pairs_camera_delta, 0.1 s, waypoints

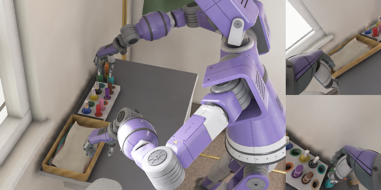R -169 -116 1981, -5 77 64, -97 -20 16, 27, tips 15 26 124, 24 68 126, 7 68 126, -10 40 66. L -149 204 1584, -5 77 64, 97 19 -17, 42, tips 15 -18 124, 21 -75 125, 4 -75 125, -12 -76 122. Base. Camera 1281, 4 -78 -63

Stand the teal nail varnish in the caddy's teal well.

R: position x=+20 y=-17 z=+30 rotation rx=+0.4 ry=-0.4 rz=+0.5 grip=+1 thumb thumb_x=+0 thumb_y=+0 thumb_z=+0 index index_x=+0 index_y=+0 index_z=+0 middle middle_x=+0 middle_y=+1 middle_z=+0 ring ring_x=+0 ring_y=+0 ring_z=+0 | L: position x=-1 y=+0 z=-1 rotation rx=+0.0 ry=-0.4 rz=+0.5 grip=+1 thumb thumb_x=+0 thumb_y=+0 thumb_z=+1 index index_x=+0 index_y=+0 index_z=+1 middle middle_x=+0 middle_y=+0 middle_z=+0 ring ring_x=+0 ring_y=+0 ring_z=+1 | base forward=+0 left=+0 turn_left=+0.0
